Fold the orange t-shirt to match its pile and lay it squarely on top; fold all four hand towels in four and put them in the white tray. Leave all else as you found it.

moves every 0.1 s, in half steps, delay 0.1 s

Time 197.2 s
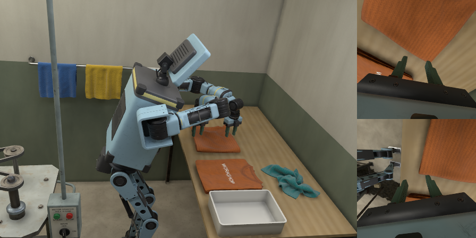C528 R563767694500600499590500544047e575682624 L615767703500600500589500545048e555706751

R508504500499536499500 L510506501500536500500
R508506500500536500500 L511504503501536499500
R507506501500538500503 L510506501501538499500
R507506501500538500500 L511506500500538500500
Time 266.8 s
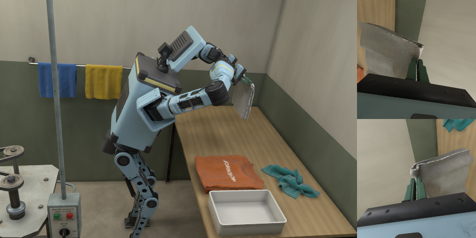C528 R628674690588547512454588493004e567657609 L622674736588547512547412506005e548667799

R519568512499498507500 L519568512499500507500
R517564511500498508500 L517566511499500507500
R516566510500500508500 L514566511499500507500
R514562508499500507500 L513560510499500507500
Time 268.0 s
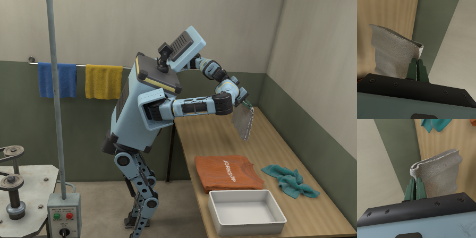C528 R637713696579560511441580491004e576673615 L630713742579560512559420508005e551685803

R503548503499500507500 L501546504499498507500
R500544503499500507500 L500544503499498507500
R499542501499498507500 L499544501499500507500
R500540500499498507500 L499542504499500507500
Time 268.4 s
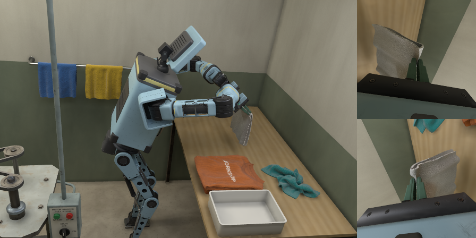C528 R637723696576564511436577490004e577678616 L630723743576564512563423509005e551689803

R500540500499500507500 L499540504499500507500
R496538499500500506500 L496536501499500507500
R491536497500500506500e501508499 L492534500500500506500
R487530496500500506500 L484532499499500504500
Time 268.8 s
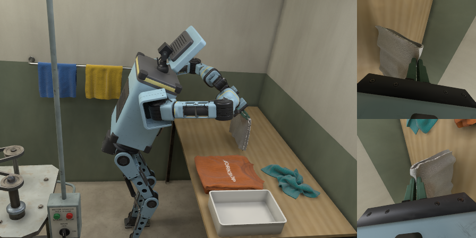C528 R637732696573568511433574489004e578681616 L630731744573568511567426510005e551693804

R482528496499500504500 L482530499499500504500
R480528495499500504500 L479528499499500504500e499504501
R480528495499500504500 L477528498500500506500
R479528493 L479528496
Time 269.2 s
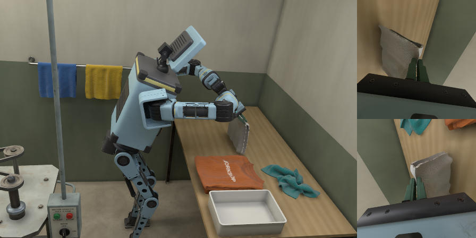C528 R633738695571570511431571489004e578683616 L626738743571570511569428510005e551695805

R477530495500500503500 L479530496
R477528498 L477528498499500501500
R477526498 L477526498
R486516497 L484518499
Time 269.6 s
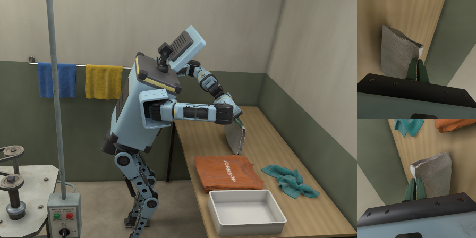C528 R628744694570571511430570489004e579686615 L621744742570571511570429511005e550698806

R496506499
hold
hold
hold
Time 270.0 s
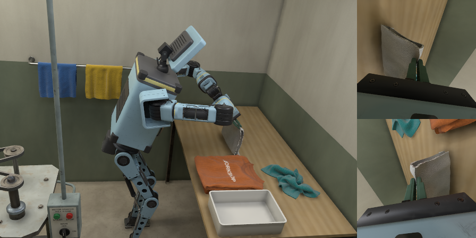C528 R627746694570571511430570489004e579687615 L620746742570571511570429511005e550699806

R487510499 L489512497
R476522496 L476524496
R470528493 L469530495
R470528493 L469528495
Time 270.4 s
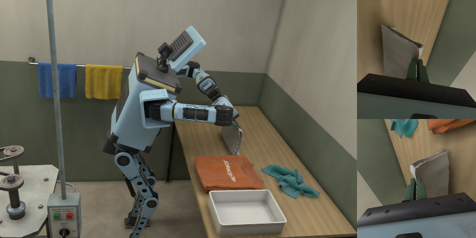C528 R624749694570571511430570489004e579689614 L616749742570571511570429511005e550701806

R470528493 L469528495
R469528495e501510501 L470528496
R469526495 L469526495
R469526495 L467526496e499510501
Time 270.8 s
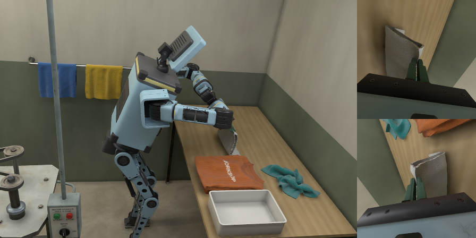C528 R617755692570571511430570488004e579692614 L610755741570571511570429511005e549705807

R469526495 L469528498
R472528495 L470528496
R472528495 L472528495
R470526496501500499500 L470528496
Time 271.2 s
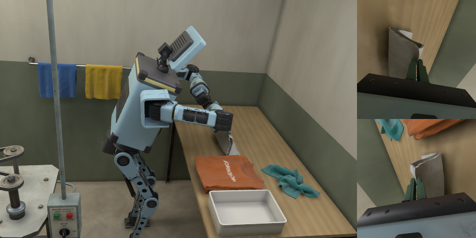C528 R611761691570571511430571488004e579696614 L603761740570571511570429511005e548708807

R469526495 L469528495
R469526495 L469526495
R470528493e500514506 L469526495
R470526496 L469526495
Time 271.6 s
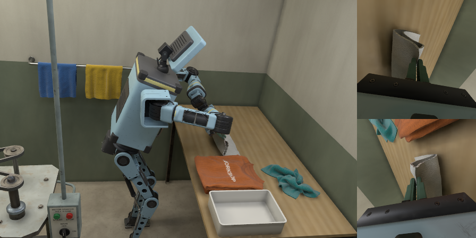C528 R604767690570570511431571489004e579700614 L597767739570570511570429511005e548713807

R470526496 L470526496
R469528495 L470528496500500500500
R469524495 L470526493
R470526493 L469526495e500518494
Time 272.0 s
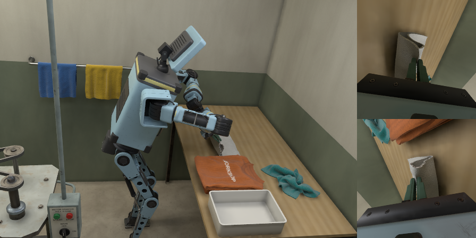C528 R597772689570570511431571489004e579705616 L590772738570570511569429510005e547717806

R472526495501500499500 L470526496500500500500e500516494
R472524495 L472526495e498520493
R472524495 L472524495e496520493
R472526495 L470524496500500500500e496522493
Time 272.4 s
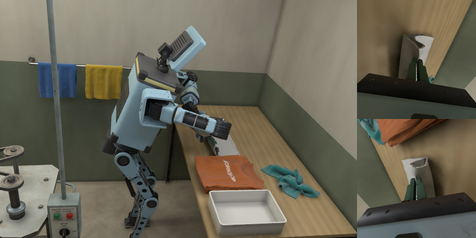C528 R591778688571569511431572489004e579710617 L584778737571570511569428510005e546721805

R472524498 L470524496e496522493
R472524495500502500500 L473526496499500499500e496524493
R473522496 L474524495e497522492
R473524496 L473524496500500500500e496522490
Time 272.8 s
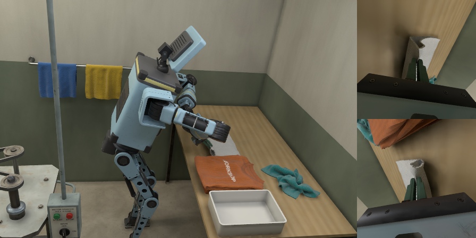C528 R585783687571569511431572489004e578716619 L578783736571569511568428511005e546726803

R473524496501500499500 L473522496e496522490
R474522495 L473522496501500499500e494520492
R474520495 L473522496e494522492
R474518495499500499500 L476518496e494518492
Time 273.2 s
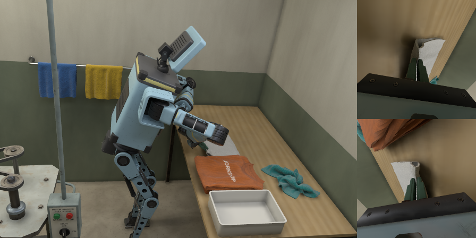C528 R579788687572568511432573490004e577721621 L572788735572568511568427510005e544731802

R473518496 L473518496499500499500e496520493
R476514496501500499500 L476514496
R479512496 L479512496
R482508496 L483508497501500499500
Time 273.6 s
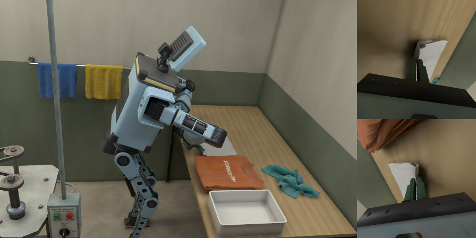C528 R574792686573568511433574489004e576725622 L566792734573568511567426510005e544735800

R486506497499500499500 L484508499
R490506499 L489506497
L496502499
hold
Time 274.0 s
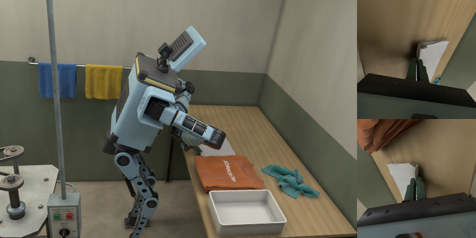C528 R571793685573567511434574489004e575727624 L564793734573567511566426510005e543737799

L500500500
hold
R500500500501500499510 L500500500500500500510
R499500501503500500508e501496504 L500500500499500499507
R500500503503500500507 L501500499499500499513
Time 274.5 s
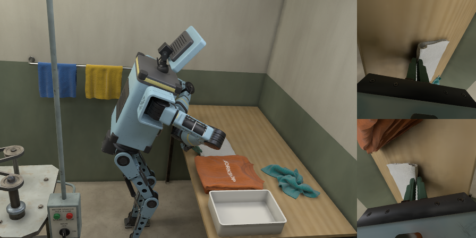C528 R571793685574567511434574489014e576727624 L564793734573567511566426510013e543737799

R500496503 L500498500
R500496500500500500508 L500496500500500500511
R500496500 L500496500
R500496500 L497498500
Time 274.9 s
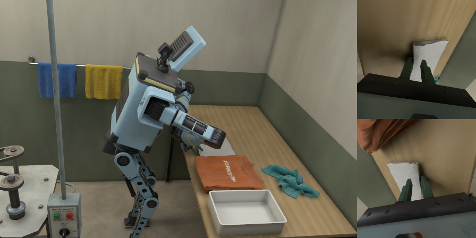C528 R571793686574567512434575490024e576727624 L564792734574567511566425510024e543736799

R494496500500500503500 L493496499500500503500
R489496497499500507500 L487496499499500507500
R482496496497500511500 L482496496499500510500
R479492496497500511503 L479492496499500513500
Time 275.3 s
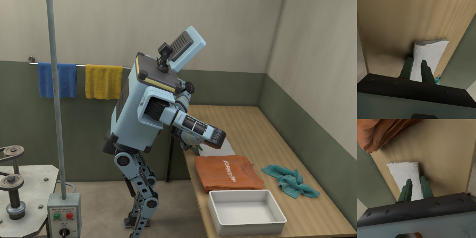C528 R569792685571569512431572490024e576726623 L562792733571569511568428511024e543737799

R479488496497500514500 L479488496499500516500
R482484496496500518504 L483484497497500517504
R489480497496500521500 L489478500498500520500
R496472499495500523507 L494472500496500524505e507470515
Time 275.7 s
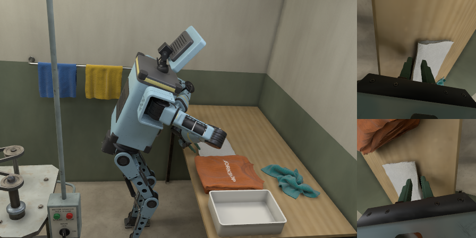C528 R565789685562578510423563488028e576723620 L558789733563577509576437512029e543735801

R503462500495500526500 L500462500496500527500e510460515
R508456500496500527503 L507456501496500527503
R508458500496500527500 L510458501496500527500
R508466500496502527503e504454479 L511466503496498527503
